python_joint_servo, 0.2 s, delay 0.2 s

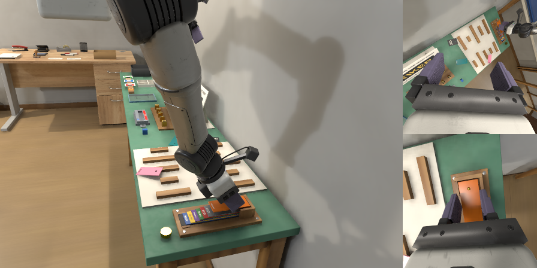R joints 50 74 -119 99 -28 -28 -57, 339 -485 42, 58 1 -82, 1 -100 0, 39. L joints 39 33 -50 141 51 -83 -136, 361 35 371, 29 -61 -74, -67 -68 30, 94. Torso joints 529. Base. Camera 84 -975 465, 29 86 -42, 95 -29 6
right.servo_j([0.876, 1.285, -2.068, 1.726, -0.493, -0.480, -0.995])
right.gripper.move(0.039)
left.servo_j([0.682, 0.569, -0.881, 2.460, 0.892, -1.457, -2.379])
left.gripper.move(0.094)
torso.move(0.529)
base.move(0.000, 0.000, 0.000)

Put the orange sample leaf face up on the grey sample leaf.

right.servo_j([0.851, 1.263, -2.059, 1.696, -0.522, -0.482, -0.961])
right.gripper.move(0.052)
